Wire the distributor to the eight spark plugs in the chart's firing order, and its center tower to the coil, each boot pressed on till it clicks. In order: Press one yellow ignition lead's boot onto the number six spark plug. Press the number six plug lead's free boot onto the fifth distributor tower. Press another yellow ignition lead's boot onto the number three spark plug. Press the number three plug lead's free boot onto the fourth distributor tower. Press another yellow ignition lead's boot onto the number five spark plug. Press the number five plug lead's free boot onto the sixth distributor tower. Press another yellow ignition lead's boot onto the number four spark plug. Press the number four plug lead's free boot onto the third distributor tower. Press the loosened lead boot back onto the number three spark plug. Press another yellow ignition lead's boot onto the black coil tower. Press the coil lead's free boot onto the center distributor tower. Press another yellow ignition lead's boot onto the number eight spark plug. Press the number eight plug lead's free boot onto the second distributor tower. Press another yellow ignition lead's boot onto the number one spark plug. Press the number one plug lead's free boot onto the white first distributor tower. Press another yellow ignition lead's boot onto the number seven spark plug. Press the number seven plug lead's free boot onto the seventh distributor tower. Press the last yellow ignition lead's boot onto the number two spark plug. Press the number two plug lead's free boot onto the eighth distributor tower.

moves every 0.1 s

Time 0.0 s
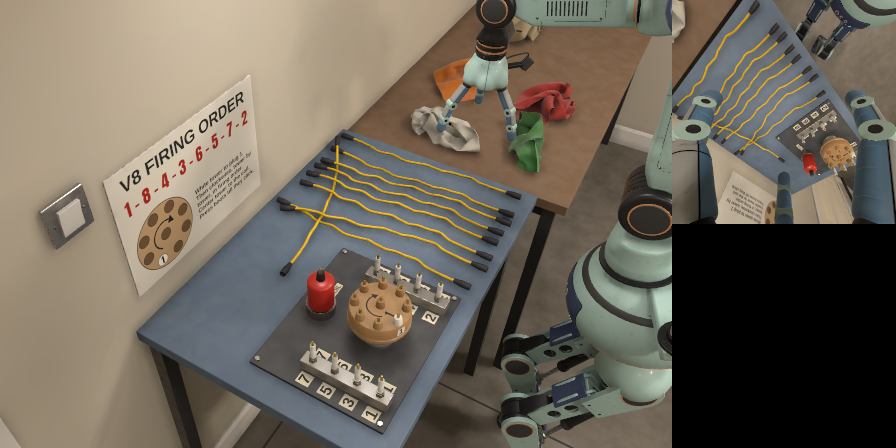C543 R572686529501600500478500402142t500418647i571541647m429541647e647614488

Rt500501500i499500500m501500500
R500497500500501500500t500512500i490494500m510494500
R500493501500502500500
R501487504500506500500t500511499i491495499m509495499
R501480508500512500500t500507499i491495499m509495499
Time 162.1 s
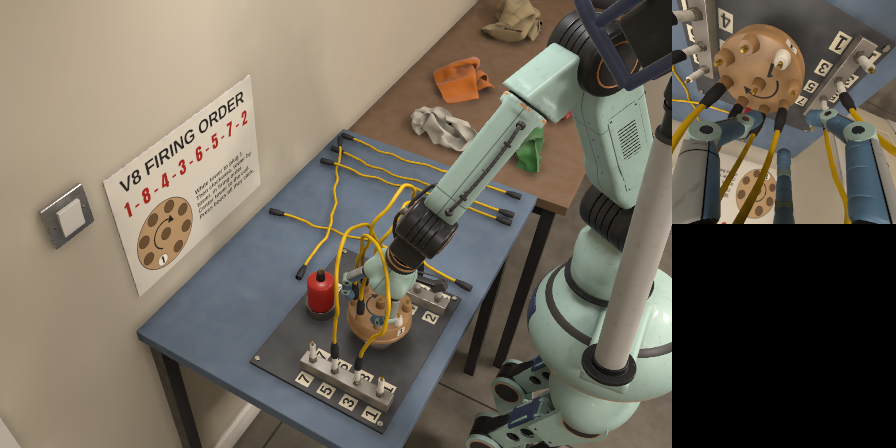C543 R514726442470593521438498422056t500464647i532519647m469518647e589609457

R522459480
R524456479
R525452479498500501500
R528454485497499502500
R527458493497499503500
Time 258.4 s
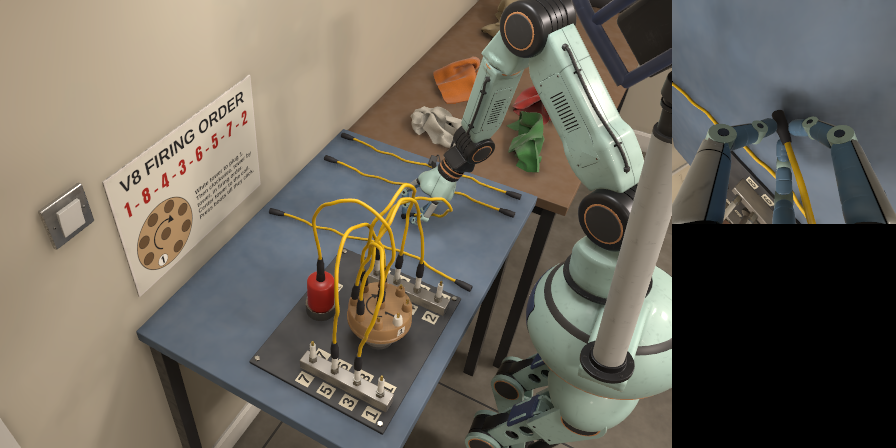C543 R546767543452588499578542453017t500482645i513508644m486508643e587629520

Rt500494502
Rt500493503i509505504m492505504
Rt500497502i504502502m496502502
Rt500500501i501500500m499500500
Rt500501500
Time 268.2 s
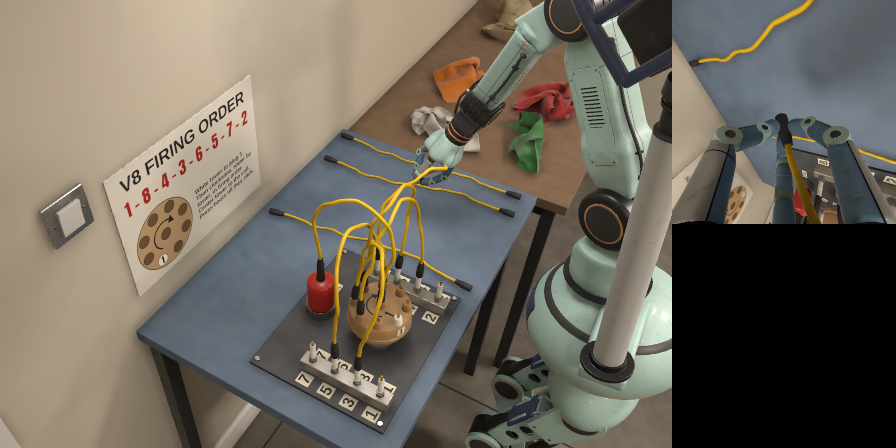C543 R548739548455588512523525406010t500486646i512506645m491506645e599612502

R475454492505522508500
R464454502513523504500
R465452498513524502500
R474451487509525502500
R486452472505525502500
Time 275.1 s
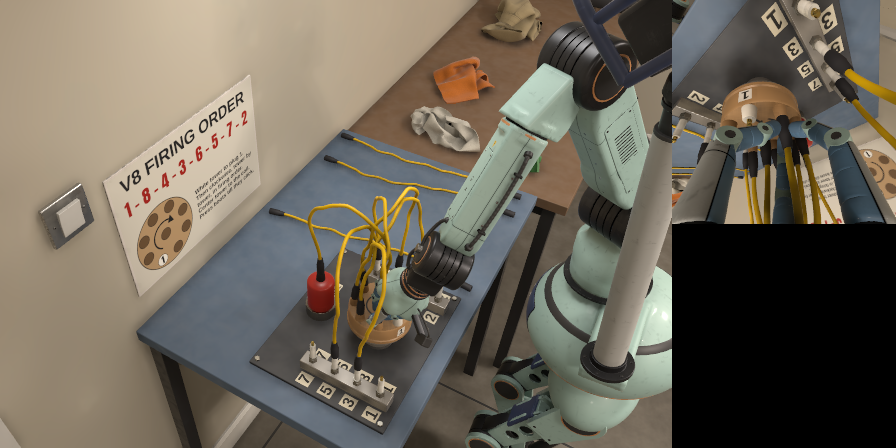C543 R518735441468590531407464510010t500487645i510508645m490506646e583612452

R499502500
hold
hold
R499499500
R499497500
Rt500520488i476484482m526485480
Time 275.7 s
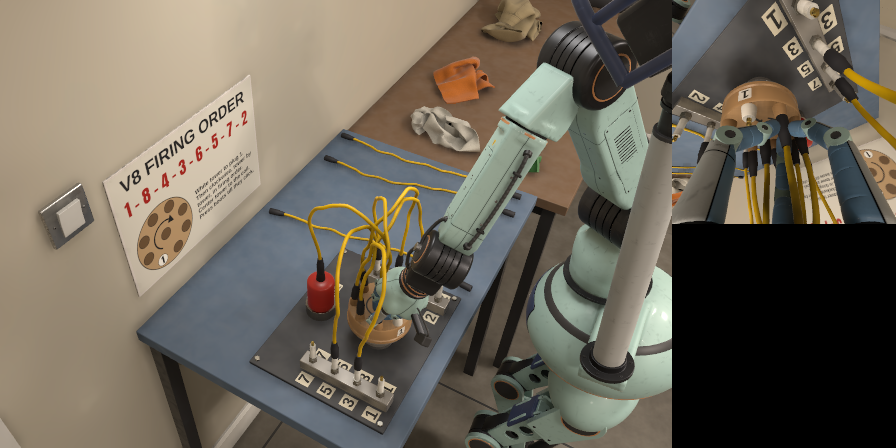C543 R518735441469590531407464510010t500486645i511508645m490505646e583612452

Rt500521487i475484480m527485478
Rt500523486i473483479m528484477
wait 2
R500499500t500519489i477486483m524486481
R500501500t500503496i493495494m508496493
Rt500485501i513506501m487508500
Rt500482501i520511502m479512501
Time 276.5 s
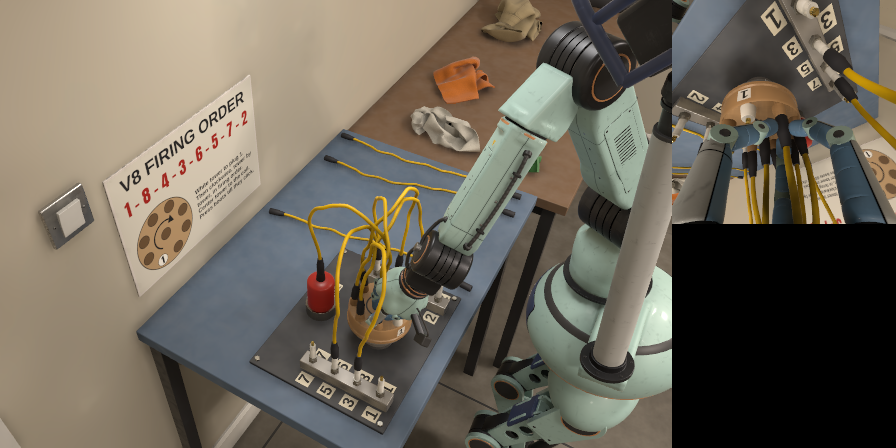C543 R518735441469590531407464510020t500480645i515509644m486508644e583612452

Rt500477502i522512503m477514502
Rt500487501i514508502m485509502
R501499499t500495500i505503500m495503500
R501497499
R503494498
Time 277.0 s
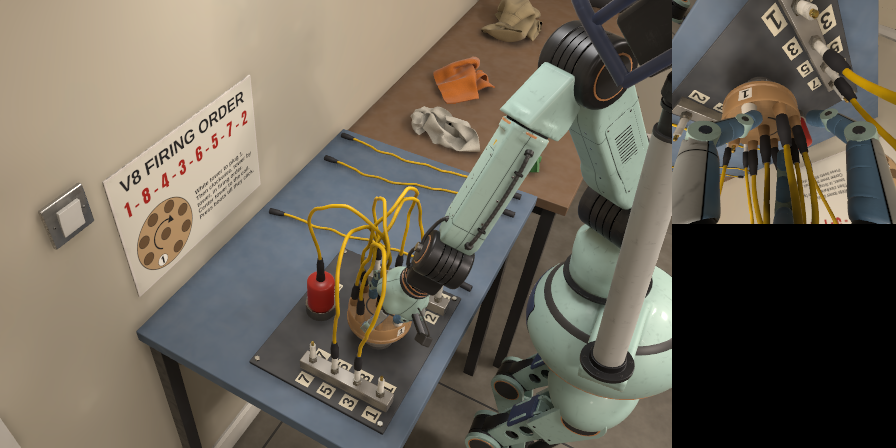C543 R518734441469590531407464510057t500464646i532518647m468518646e584612452

R506490496
R511483493
R516476491
R522473491499501498500
R528475494498502495500
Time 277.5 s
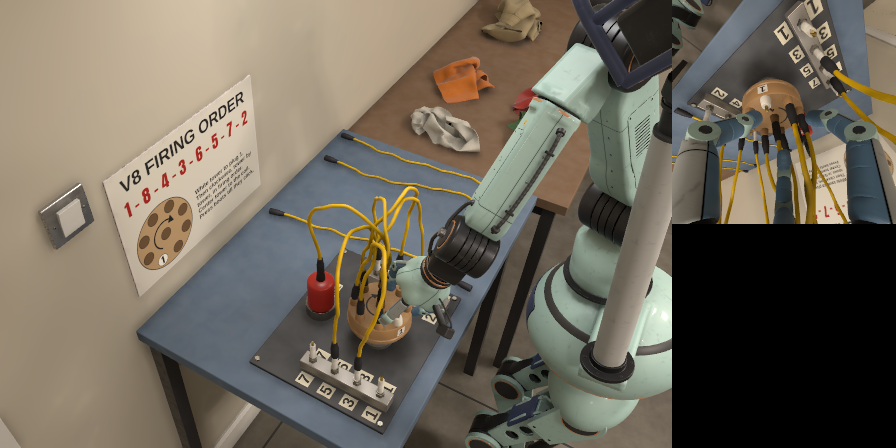C543 R525724437469590531407465511057t500464646i532518646m468518646e593607455

R532482501497504493500
R534491508496505491500
R532499512496506489500
R527504514496507490500
R520505513497506492500
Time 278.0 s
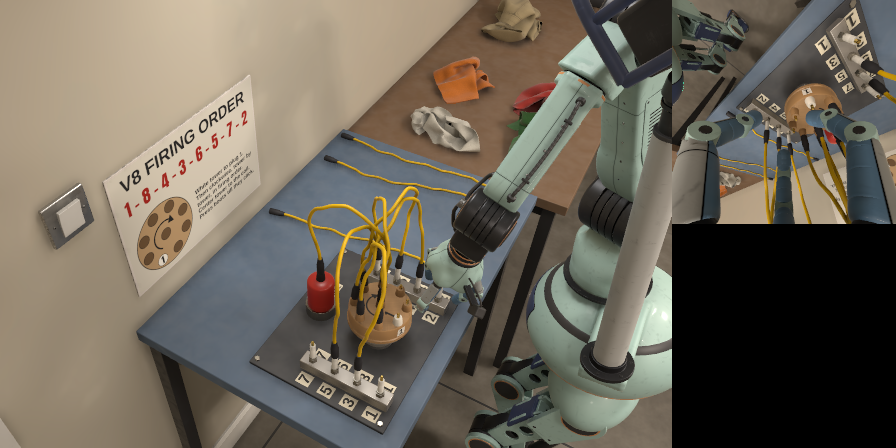C543 R544720441488596525404482523057t500464646i532518646m468518646e604603462

R512504509498504495500
R506502504499502497500
hold
R500500500
hold
B499501500
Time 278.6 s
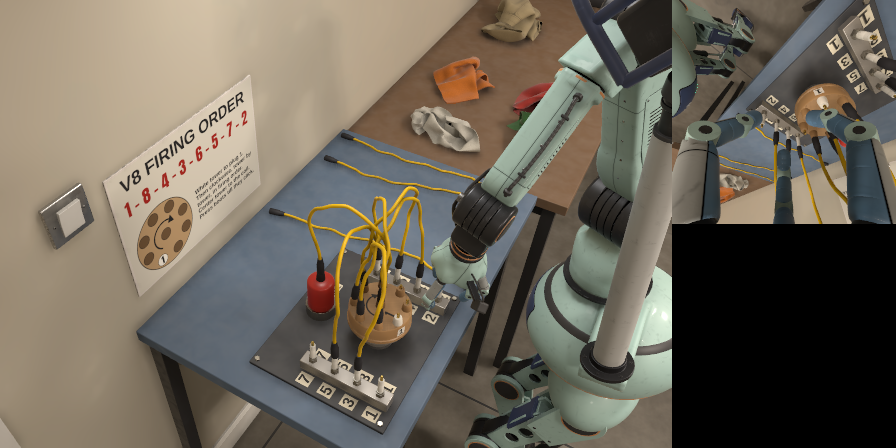C543 R547721443492597524404486526057t500464646i532518646m468518646e605602463

B491504500
B478509500
B464514500
B455518500
B452519500
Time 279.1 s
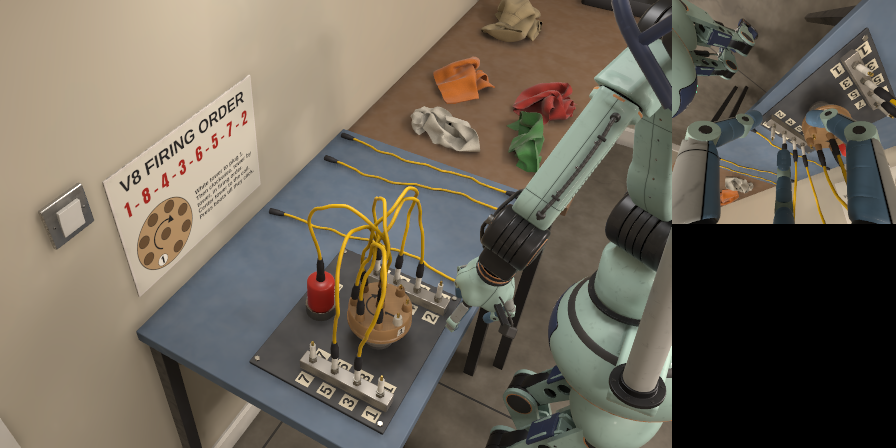C543 R556721431492597524404486526057t500464646i532518646m468518646e614603451

B457517500
B467513500
B483507500
hold
hold
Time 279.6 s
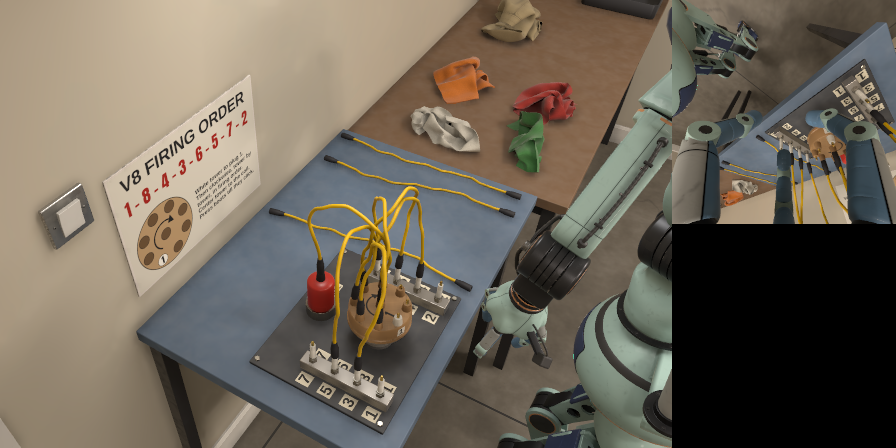C543 R565721418492597525404485526057t500464646i532518646m468518646e623603438

hold
hold
hold
hold
hold
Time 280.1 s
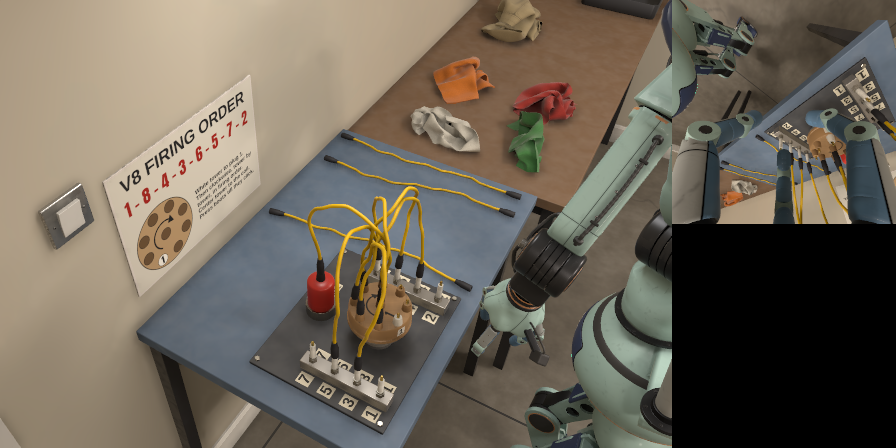C543 R565721418492597524404486526057t500464646i532518646m468518646e623602439

R504500505499502499500
R509501510497505497500
R515501519495509496500
R519500528494513496500
R523498536492519496500
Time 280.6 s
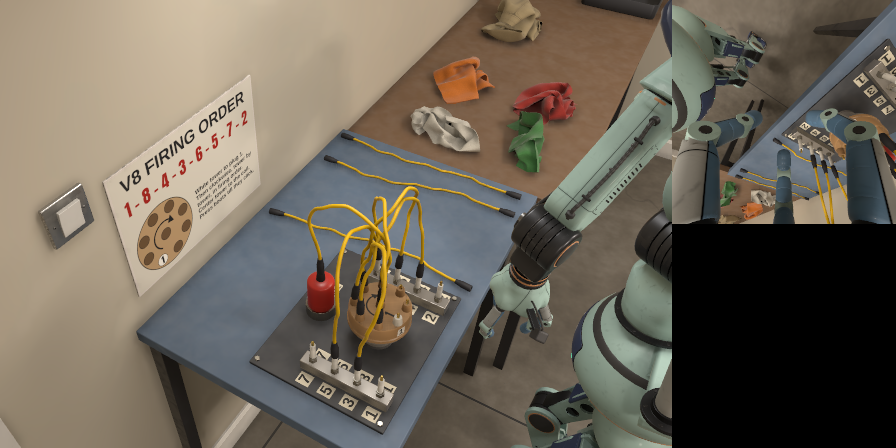C543 R573721428501599516410494542057t500464646i532518646m468518646e629601443

R525496542491523497500
R522493545491525500500
R517490545492527503500
R513486546494528506500
R509483547496527508500
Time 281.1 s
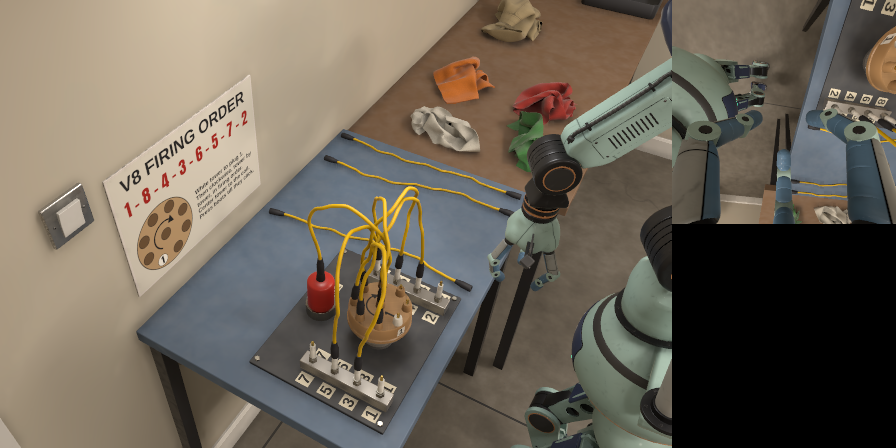C543 R583716451498600499441500581057t500464646i532518646m468518646e650600446

R507482548498527510500
R505481550500526511500
R503480550502524511500
R502480550503523510500
R502482550504521509500
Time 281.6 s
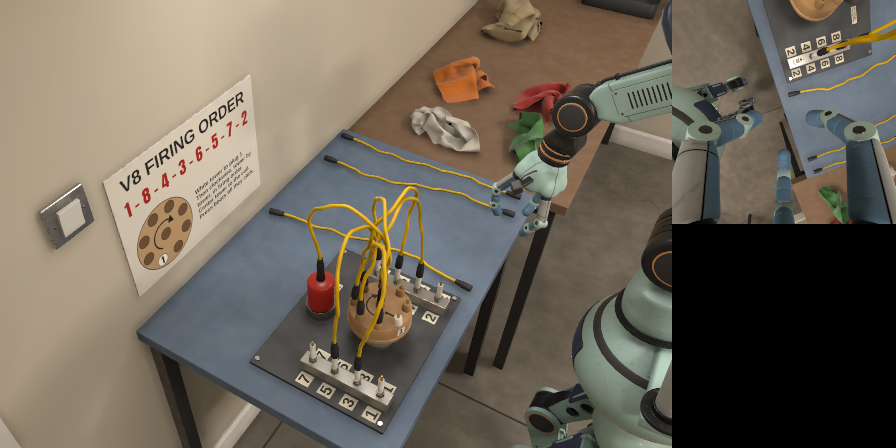C543 R585706478478597504485493599057t500464646i532518646m468518646e659601432

R503483551504519507500
R503485551505517505500
R504488551505516504500
R507492552504515502500
R509496552503513500500
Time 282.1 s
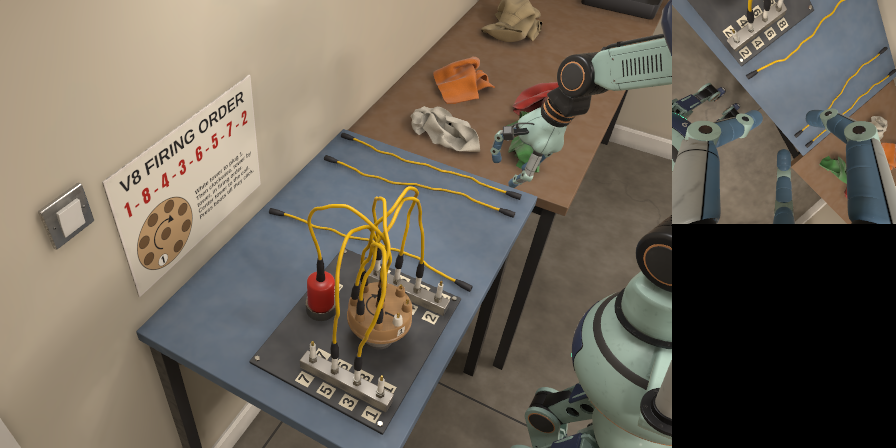C543 R588699506473595517516487598057t500464646i532518646m468518646e649600430

R512502552501513498500
R514507550500512497500
R516514548499512497500
R517520545498511496500
R518527542496510496500
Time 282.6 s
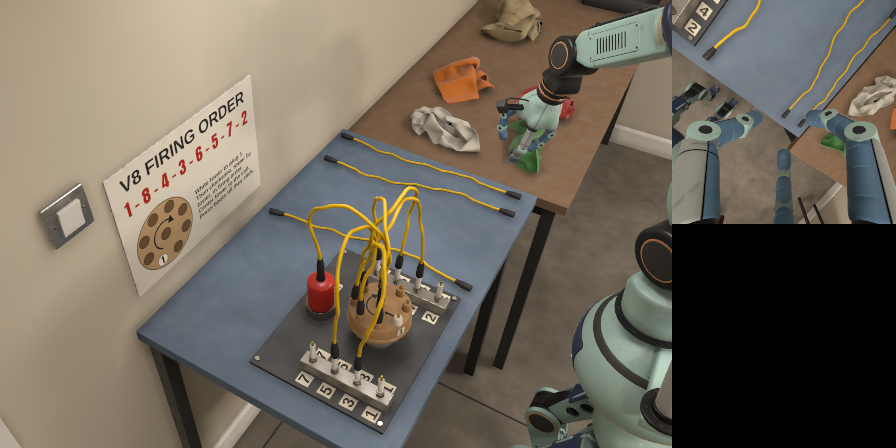C543 R598706532482597518536489593057t500464646i532518646m468518646e636600449

R517532538495508496500
R517538533494507495500
R515543528493506495500
R512547523492505496500
R510548518492504496500
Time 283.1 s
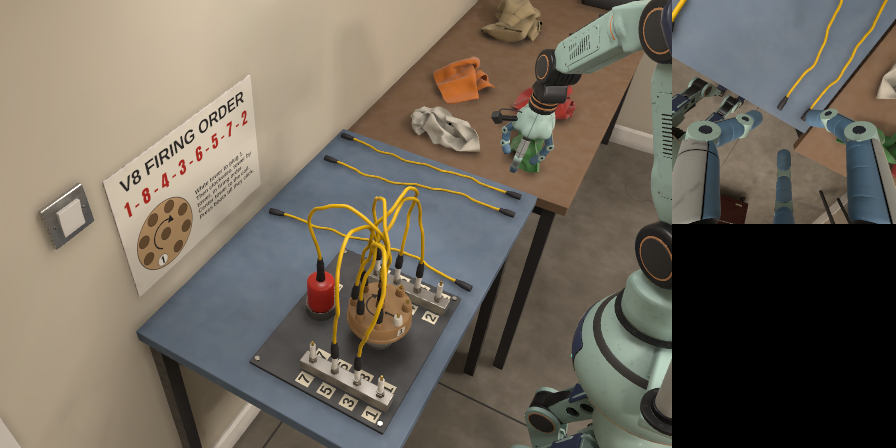C543 R606728547491599505546500589057t500464646i532518646m468518646e628608477

R508549513492503496500
R506548509492502497500
R503544505494501498500
R502540503496501498500
R501531501497500499500
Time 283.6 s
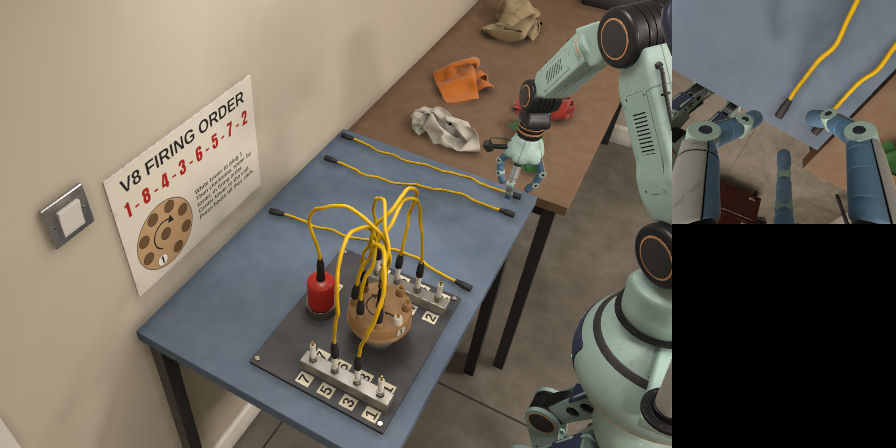C543 R609752550496600493549509587057t500464646i532518646m468518646e623623498

R500523500
R500515500
R500509500
hold
hold
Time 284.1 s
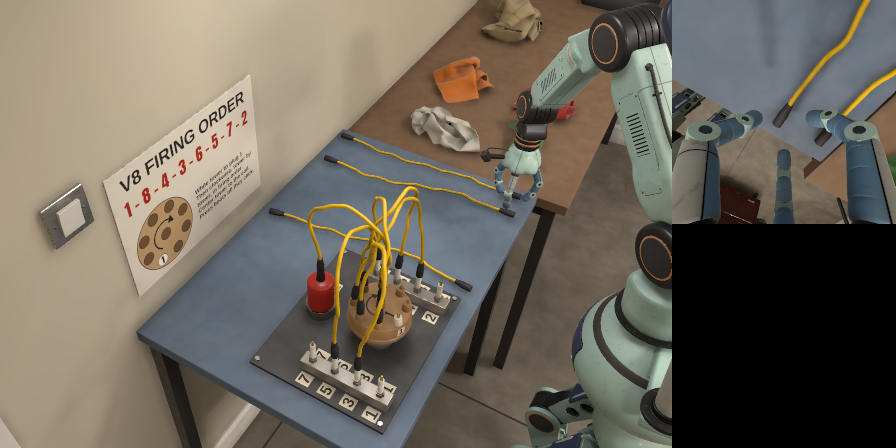C543 R609758550495600492549509587057t500464646i532518646m468518646e622627503

hold
R500500500
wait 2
R500503500t500504500i496498500m504498500
R501506501500501500500
R502511501500502500500t500504500i496498500
R502514501500502500500t500504500i496498500m504498500
